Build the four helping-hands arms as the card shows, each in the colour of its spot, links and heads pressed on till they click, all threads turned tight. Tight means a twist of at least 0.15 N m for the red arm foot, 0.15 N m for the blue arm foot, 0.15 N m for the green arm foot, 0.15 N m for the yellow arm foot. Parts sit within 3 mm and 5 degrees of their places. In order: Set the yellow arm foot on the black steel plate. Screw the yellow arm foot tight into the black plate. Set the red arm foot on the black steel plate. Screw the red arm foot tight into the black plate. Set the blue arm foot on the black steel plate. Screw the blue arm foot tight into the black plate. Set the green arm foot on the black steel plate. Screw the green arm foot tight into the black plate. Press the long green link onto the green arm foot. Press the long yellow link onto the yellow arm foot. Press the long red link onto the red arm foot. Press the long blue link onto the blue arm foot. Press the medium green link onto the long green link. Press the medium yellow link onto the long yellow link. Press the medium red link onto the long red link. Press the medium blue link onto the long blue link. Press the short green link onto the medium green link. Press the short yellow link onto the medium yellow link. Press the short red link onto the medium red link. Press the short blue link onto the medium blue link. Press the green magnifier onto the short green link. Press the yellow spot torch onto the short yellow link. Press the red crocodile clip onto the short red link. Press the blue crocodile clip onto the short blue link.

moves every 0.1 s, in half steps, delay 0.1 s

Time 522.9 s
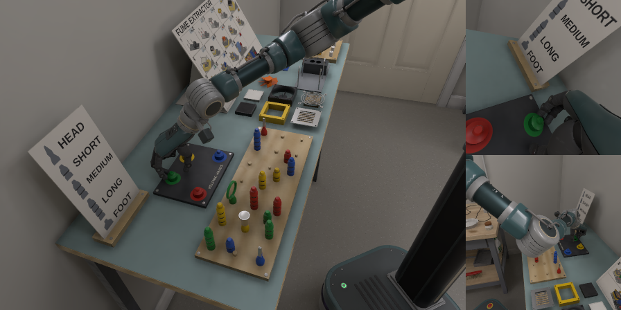C544 R452660401500600500403500476037t515521624i524574626m506572625r490540566l478539560e545593447

R474498479i499499500
R495498491m500501500
Rm500501500
Rt501502500
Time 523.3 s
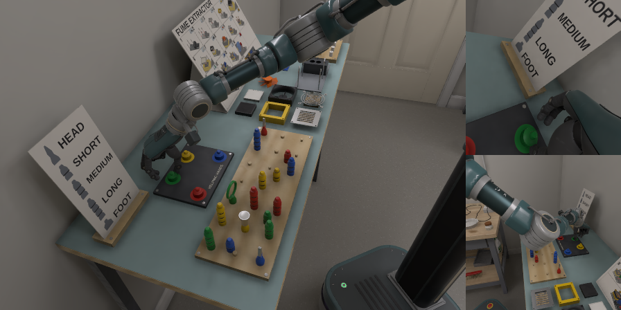C544 R447660398500600500403500476037t514520624i523572625m506572625r490540566l478539560e542593443

hold
R502498496t501502500
R506500485
R510500471e493502491
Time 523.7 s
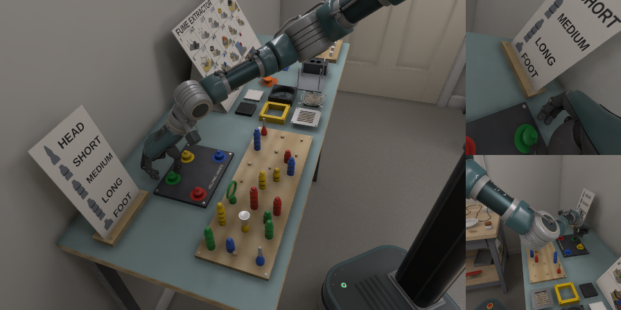C544 R447660398500600500403500476037t513520625i523572625m506572625r490540566l478539560e542594443

R511500461t503503500
R515498460t506504500
R536498468t508507499
R556498487t506508499
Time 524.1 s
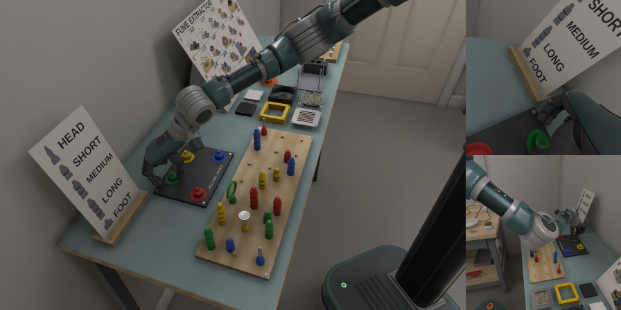C544 R450660391500600500403500475036t516522624i523572625m506572625r490540566l478539560e543595442

R544498522t501501500
R515498544t498498500
R491498557
R483502556m499493499
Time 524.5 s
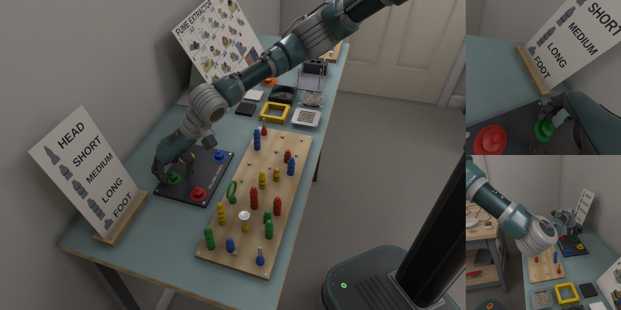C544 R454660396499600499403499475039t516522624i524574626m507578626r490540566l478539560e546594449

R468500526i500498500m499492499
R455500492i499494499m500498499
R466498465m500501500
R491498461i500500499m500501500
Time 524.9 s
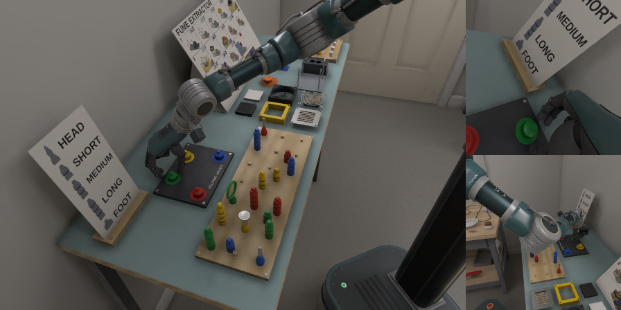C544 R447661398500600500403500476036t514520624i523572625m506572625r490540566l478539560e542593444

R509498461i500501500
R517498460
R538498469t506506500
R556498489t505507500
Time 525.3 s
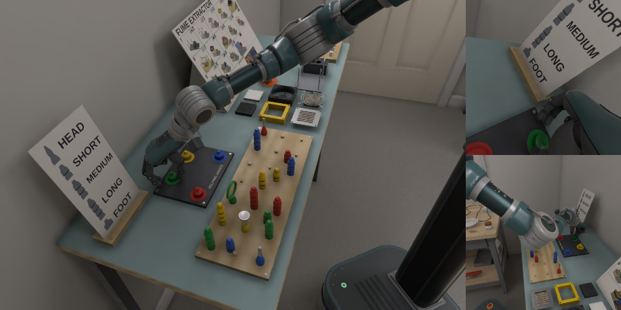C544 R451660391500600500403500476037t515520624i524573625m506572625r490540566l478539560e543595442

R542498521t501502500
R513498544t499500500
R491498557
R485502557t499499500
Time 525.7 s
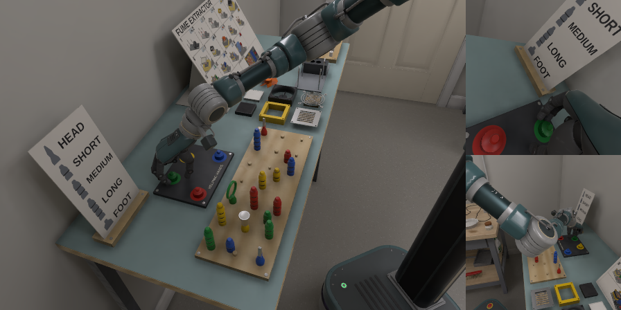C544 R454660396499600500403499475039t515522624i524574625m507577626r490540566l478539560e547594448

R470500526m499493499
R455500492i499494500m500498500
R466498463
R491498459i500499500m500501500
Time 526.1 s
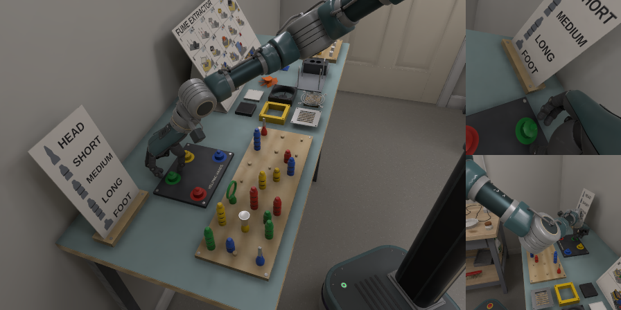C544 R447661398500600500403500476036t514521624i524572626m506571625r490540566l478539560e542594444

R509498461
R517498460t506503501i500501500e497504490
R541498467t510504501
R556496487t508506500
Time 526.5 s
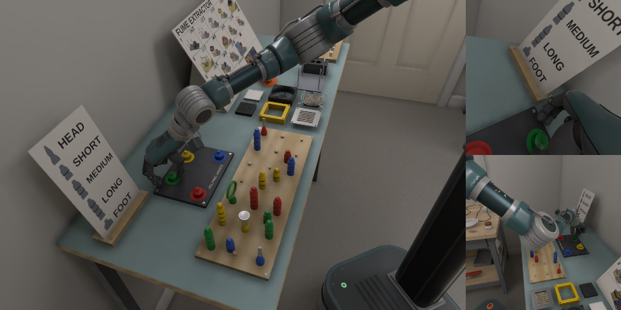C544 R450660391500600500403500475037t515520625i524572626m506572625r490540566l478539560e543595442

R544500520t502502500
R513498544t499500500
R491498557t498499500
R482500562
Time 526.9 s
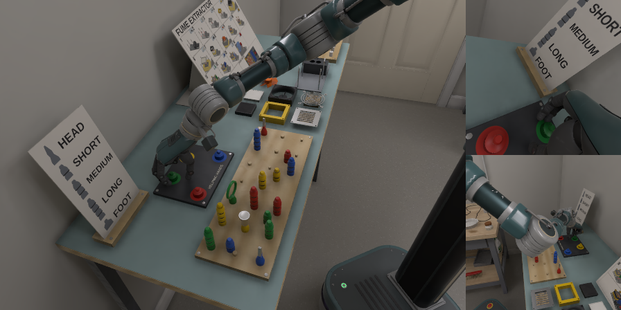C544 R454660396499600500403499475039t516522625i524573626m507578626r490540566l478539560e546594449

R468502528m499492499
R454500494i498494499m500497499
R466496463m500499500
R491498459i500499500m500501500
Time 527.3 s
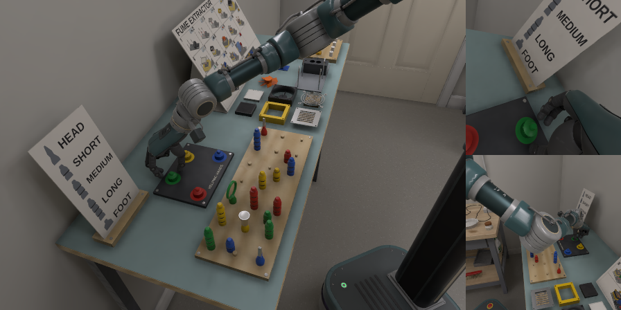C544 R447660398500600500403500476036t515520625i523572625m506571625r490540566l478539560e542593444

R509498461
R515498464t505503500i500501500m500501500
R520500484t509505500
R523504511t508507499
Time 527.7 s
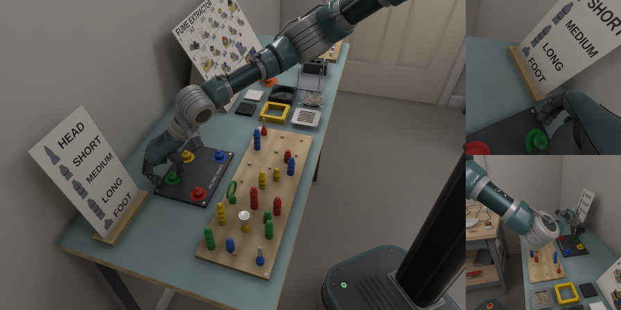C544 R449661392500600500403500475038t514519625i523572625m506572625r490540566l478539560e542595442

R519504523t503503499
R511500511t499500500
hold
hold
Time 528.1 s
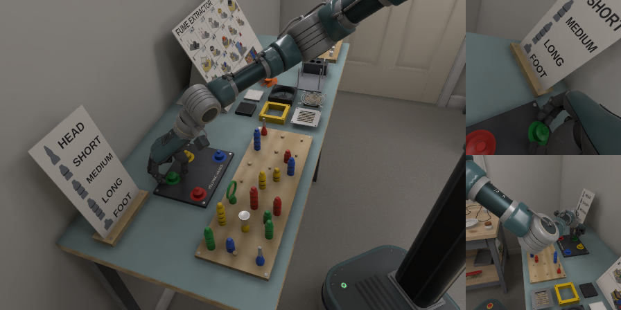C544 R451661395500600500403500476035t516522624i523573625m506572625r490540566l478539560e544594445

R500498498
R498500500t499502500i500498500m500498500
Rt499505500i500496500m500495500
Ri500496500
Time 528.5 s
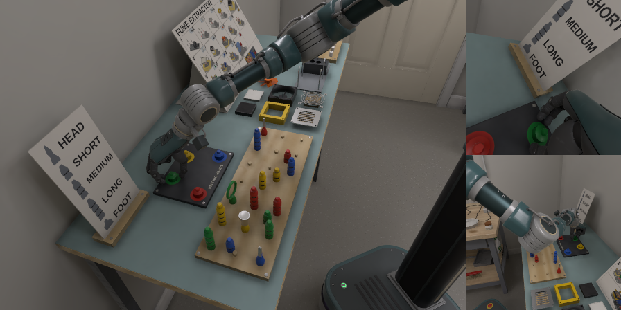C544 R451661395500600500403500476033t515523624i523571625m506570625r490540566l478539560e544594445

R502500500t500505500i500496500m500495500
Rt500505500i500496500m500495500
Ri500496500m500495500
Rt500500499i500496500m500495500
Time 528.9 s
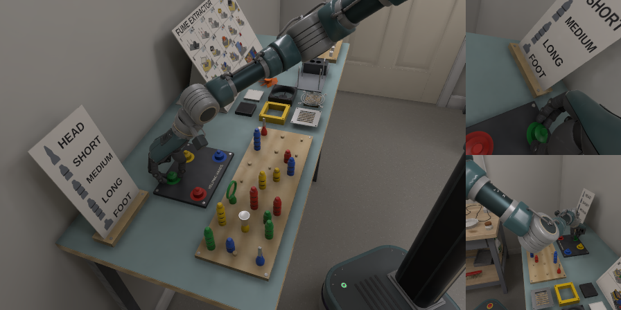C544 R451661395500600500403500476024t515526625i523566625m506564625r490540566l478539560e544594445

Rt500500499i500496500m500495500
Ri500495500m500501500
Ri500495500m500501500
Rt500500501i500495500
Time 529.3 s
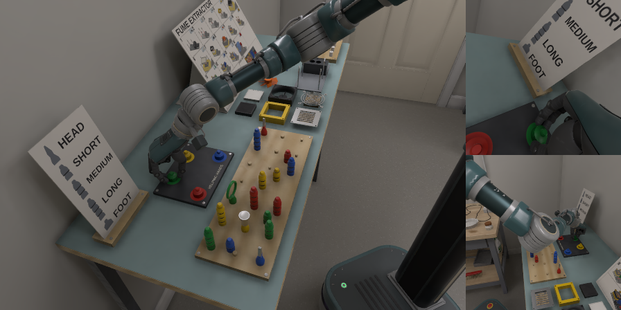C544 R450661395500600500403500476022t515525624i524561626m506563625r490540566l478539560e544594445

Ri500499500m500499500
Rt501511498i499495498m500494498r500500499l501500499
Rt502522494i498490496m499490496r500500497l501500497
R504500499500502500500t502528490i498486494m499487494
R504500501500516500500r500500497l501500497
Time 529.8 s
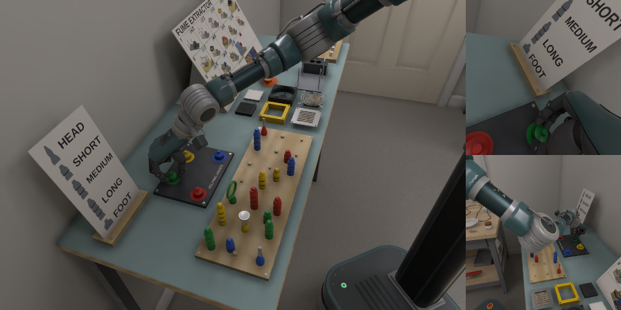C544 R451661395500600500403500476018t515528624i524559625m506561625r490540563l479539557e544594445

R502500500500530500500t502527490i497485494m500485493r500500497l501501497
R502498500500540500500
R502498500500542500500t504527491r500500497l500500498
R502498500502542502500r500501497l500500498
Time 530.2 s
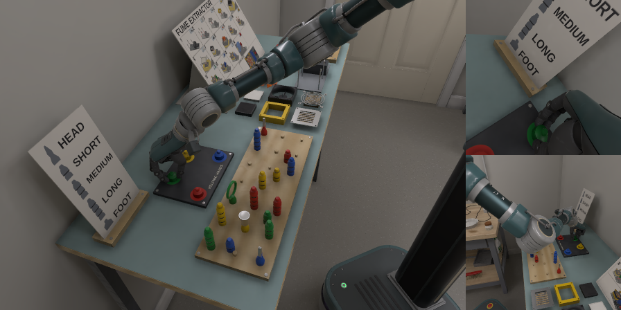C544 R451661395501600499400501500017t512528624i523558625m507561625r490540560l479540554e545598440

R502498500502542502500t508527490i498486495l500500498
R502498500500542500500
R502498502500540500500t510527490r500501498l500501499e490508466
R502498502500540500500
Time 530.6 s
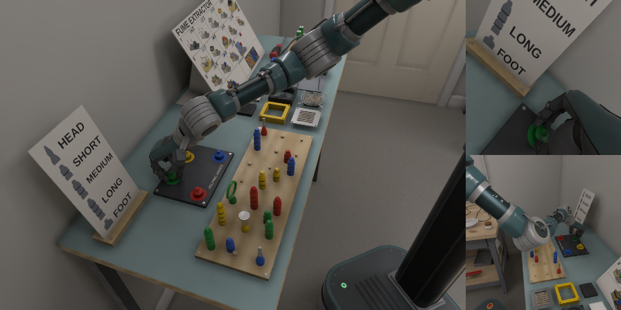C544 R450661395500600500404500528016t510528624i524557625m507561625r490541558l479540552e545601434

R502498502502542500500t512528490i497489496m498484493l500501499
R502498502500542500500r499501499l500501499
R502498502500542500500
R502498502500542500500t514528490i497488495r500502499
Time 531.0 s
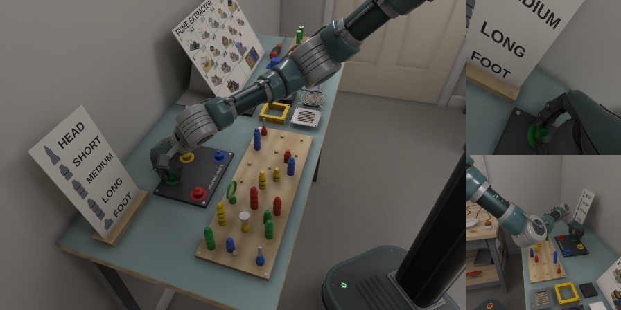C544 R450661395500600499416500554016t509528624i524556625m506561625r490542556l478541551e543602426

R502498502502542500500
R504498502502542500500
R504498502500540500500t516529489
R504498502500528500500
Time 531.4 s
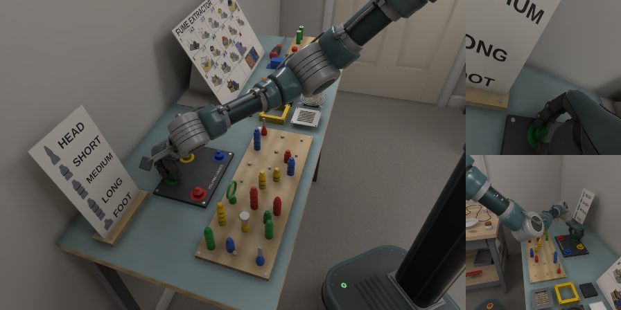C544 R450661396500600500434500575015t508528624i525555625m506562625r490543556l478541551e541602418

Rt519529489m499483492
R505500505
Rt511528489i497491496
Rt499514495i498495498m499487494
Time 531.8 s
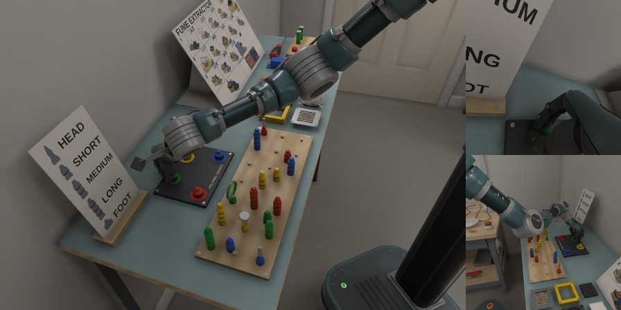C544 R449662396500600500438500578000t528547618i523551623m506558624r490543556l478541551e540602416

R510496497t494490504i500501500m500499499
Rt493483506i501502501m500505502
Rt492482506i501503501m500506502
R509498493t492482505i501503500m500506501
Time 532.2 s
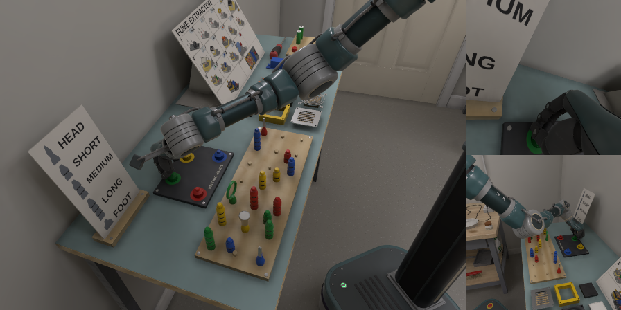C544 R449661397499600500439500579000t529545618i524554624m506561625r490543556l478541551e539601416

R512478487500494498500t492482505i501503500m500505500
R517456478500486498500t492485504i500501500m500502500
R528446455500470500500t495490502i500501500m500502500e512504530
R539454430500454500500t496498501i500506500r500498504l500500503e518508533
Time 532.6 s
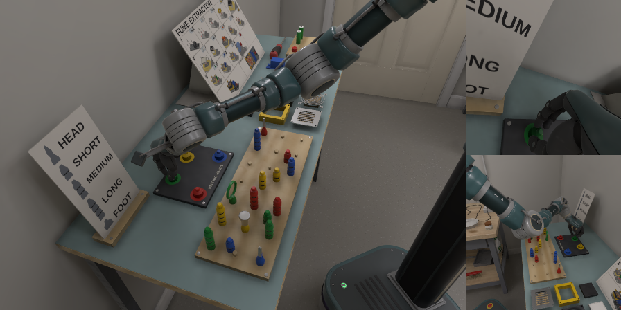C544 R452653392500600500432500573019t521527623i524557624m506565625r490543556l478541551e541602419

R549466416500442500500t496501501i500507501r500499503l500499503e521510529
R552474410500438498500t496502501i499506501r500498507l501498506e519510523
R552476410500438498500i499503501r500499504l500499504e516506520
R552478410500440500500i500502500m500499500r499500504l500500503e510504515
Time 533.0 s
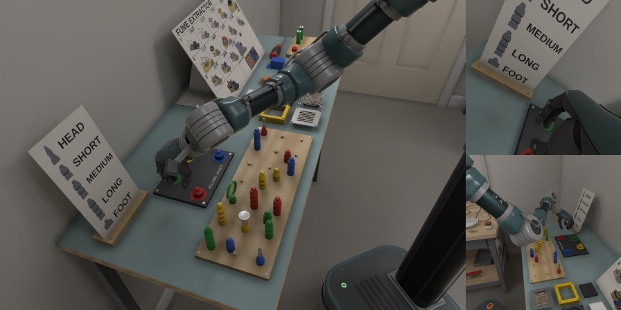C544 R462648375500600501408500539022t516528625i524564625m506566625r490541562l478540556e545604424

R552478410498440500500i500501500r500500502l500500502e506500513
R554478410498440498500r500500502e501498508
R552476412500440498500e495496505
R551478414500440500500r500499501l501500501e492494501
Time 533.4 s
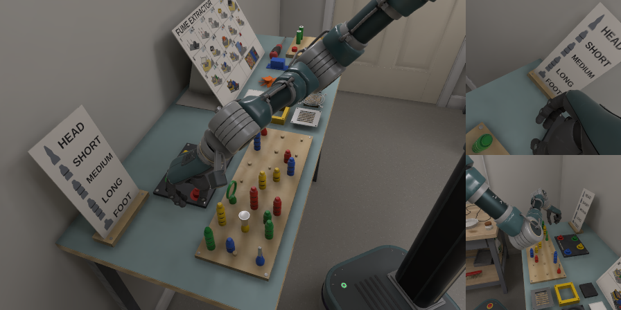C544 R472643357500600501400500498022t516528625i524565625m506565625r490541564l478540558e545604426

R546480421498446500500r500499501
R539484434498456500500r500499501
R523488461498474500500r500500501
hold
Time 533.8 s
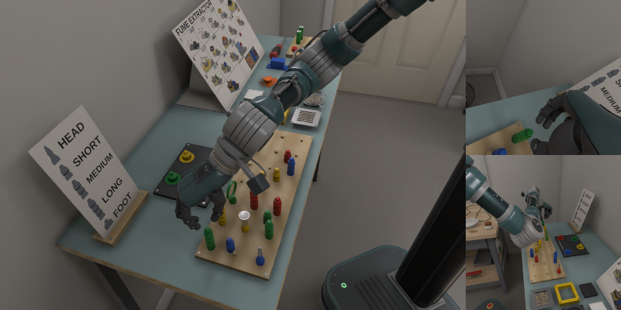C544 R480640344500600500405500467022t516528625i524565625m506565625r490540566l479540559e544603425

R504498499
hold
hold
hold
R502520500
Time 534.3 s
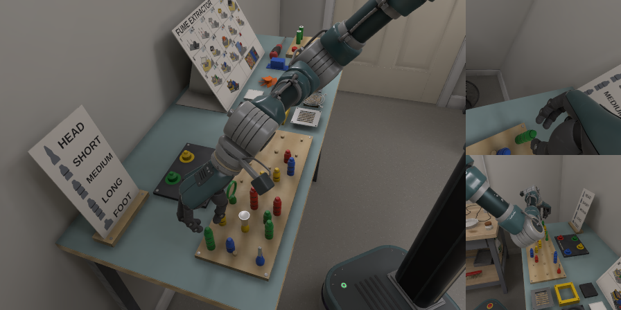C544 R480640344500600500406500467022t516528625i524565625m506565625r490540566l479540559e544603425

R502542500
R504556501
R502552498
R502546500
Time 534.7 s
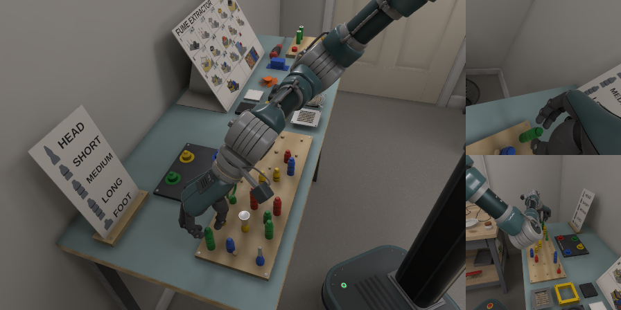C544 R480648344500600500406500467022t516528625i524565625m506565625r490540566l479540559e547605425

R502534500
R502518498
R504506499
R504500499502500500500
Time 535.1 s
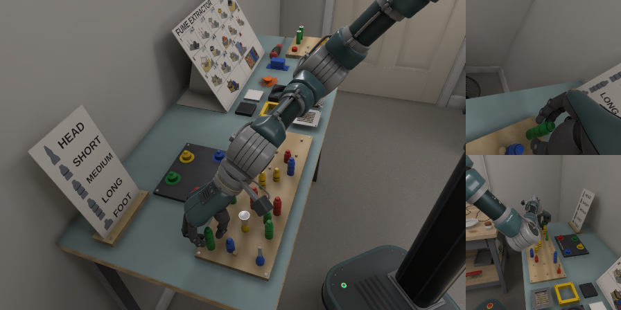C544 R480654344500600500406500467022t516528625i524565625m506565625r490540566l479540559e548606424

Rt499504500i500498500m500497500
Rt499506500i500496500m500495500
Ri500496500m500495500
Rt500506500i500495500m500495500
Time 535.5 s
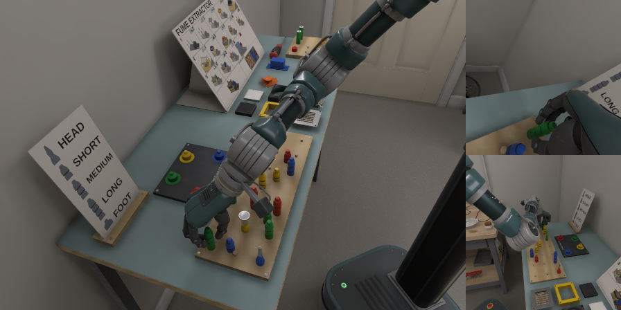C544 R480654344500600500406500467015t515532625i524562625m506562626r490540566l479540559e548606424

Rt500501500i500495500m500499500
Rt500504499i500499500m500498499
Rt501512496i499497498m500495497r500500498l500500499
R502500500t502518493i498494497m500492496r500500497l500500497
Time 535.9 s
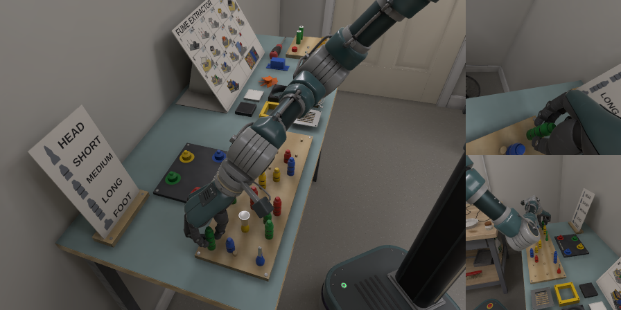C544 R480654344500600500406500467013t515532625i524560626m506560626r490540566l479540559e548606424

Rt502517494i498493497
Ri499492497m499491496r500500497
Rr500500497l501501498
Rt501516494l501501498
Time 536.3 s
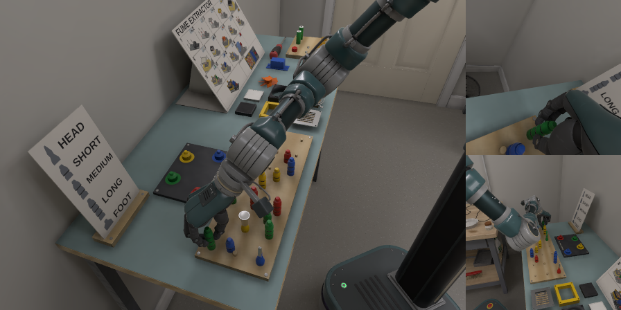C544 R480654344500600500406500467011t515535624i524561625m506560625r490540562l479540556e548606424

Rt501517494r500500497l500501498
R502494500i498491497m500491496l500500498
R497470510r500501497l500500498
R487446527l500501498
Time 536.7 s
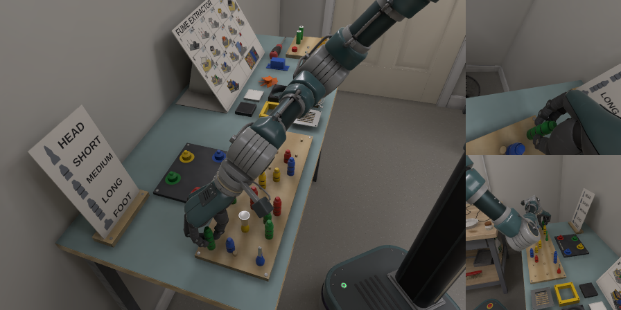C544 R480654344500600500406500467010t515535624i524560625m506560625r490540559l479541553e547606425

R468450558e480472548
R455472587t501518494r499501498l500501498e484466564
R447488602
R447492602
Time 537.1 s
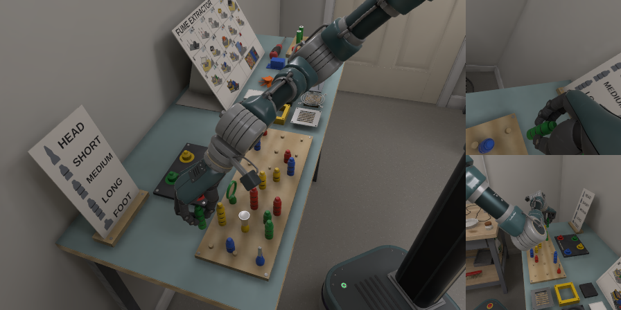C544 R473646358500600500406500467010t515535624i524560625m506560625r490542556l478542551e544600436

R447494602
R447494602
R446494604
R447496602
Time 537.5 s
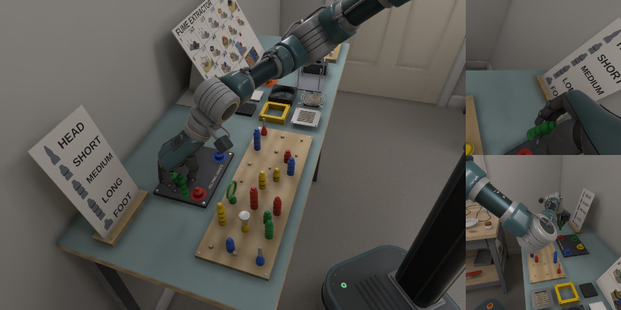C544 R461645379500600500406500467010t515535624i524560625m506560625r490542556l478542551e544593446

R454506589
R465516570
R481514538
R494504513
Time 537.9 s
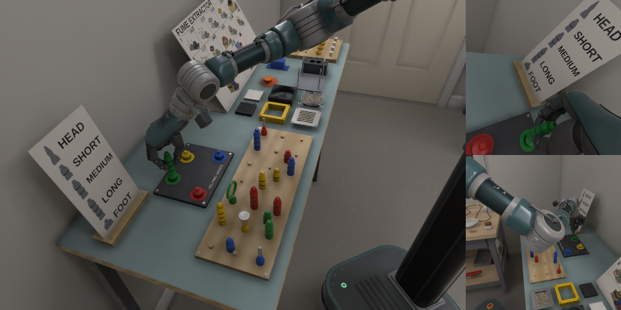C544 R452647396500600500406500467010t515535624i524560625m506560625r490542556l478542551e543589451

hold
hold
hold
hold
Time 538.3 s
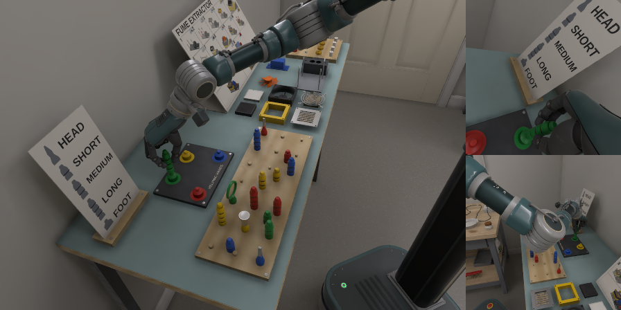C544 R451647396500600500406500467010t515535624i524560625m506560625r490542556l478542551e543589451

hold
R504498499
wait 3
R502504500t503526489i497487495m500487494r500501500
R502510500t504530487i497485495m499485493
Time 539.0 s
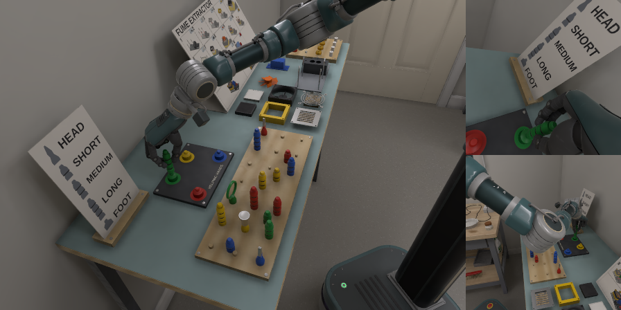C544 R451648396500600500406500467010t515535624i524560625m506560625r490542556l478542551e543590451

R504516499t504530486i497484494m499484492
R504518499
R504520499
R504522499
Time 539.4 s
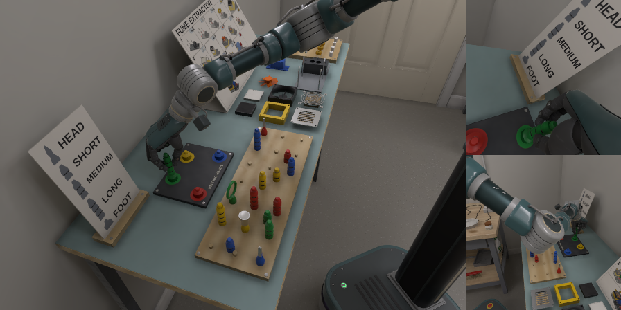C544 R451651396500600500406500467009t515536624i523560625m505559625r490543556l478542551e544591450

R504528499
R504538501
R504538501
R506532503
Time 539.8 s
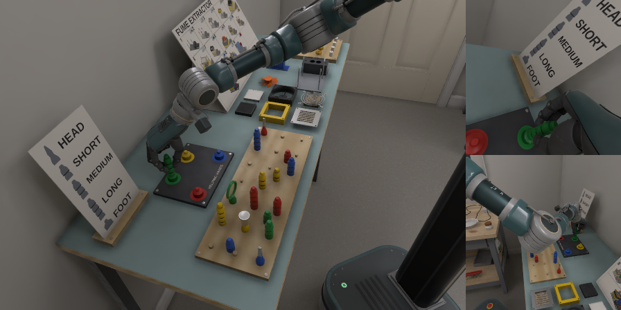C544 R451652396498600499405498467009t515535624i523559625m505559624r490543556l478542551e544591448

R506512503
R506492501
R504490501
R504490499
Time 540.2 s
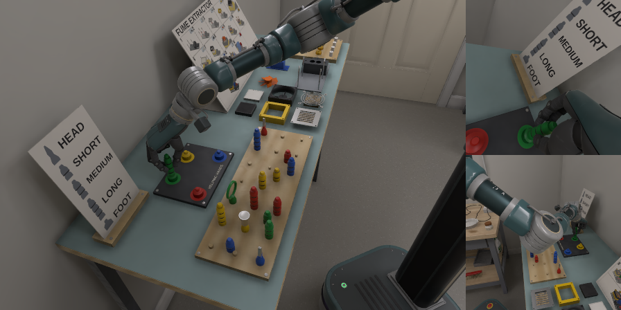C544 R451651396500600500406500467009t515535624i523559625m505559625r490543556l478542551e544591449

hold
hold
R504496499t503524491i498489496m500488495
R504498501t501508498i499496499m500496499
R504500501t500499500i500501500m500501500
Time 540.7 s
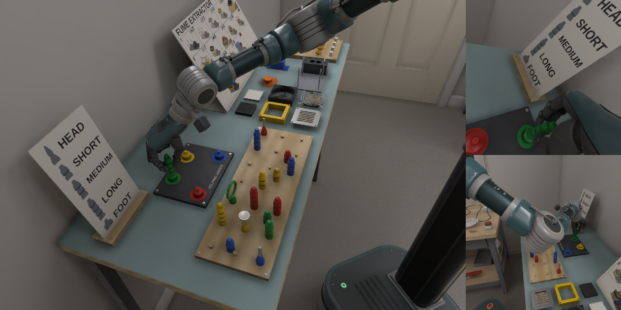C544 R452651396500600500406500467010t515535624i523560625m505559625r490543556l478542551e544591450

R502496500t500499500i500501500m500501500
R502470498t500498499i500501499m500502499
R502438498t500498499i500501499m500502499e490474519
R504408497t500496500i500503500m500503500
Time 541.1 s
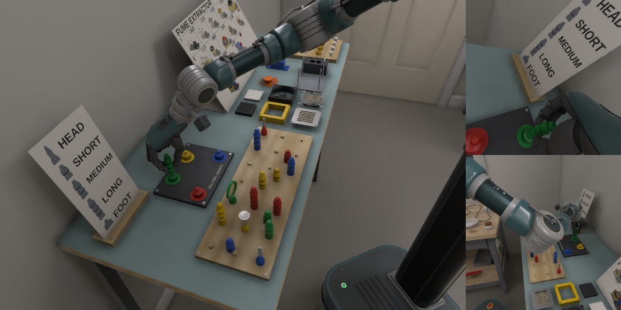C544 R452648396500600500406500467015t515533624i524563625m505562625r490543556l478542551e543589451

R511404491t500497500m500502500
R532426468500504500500t500497500i500501500m501502500r500498503l500499501
R554460442500508500500t500498500m501501500r500498506l501498505
R570496426500512498500r500498506l500498504
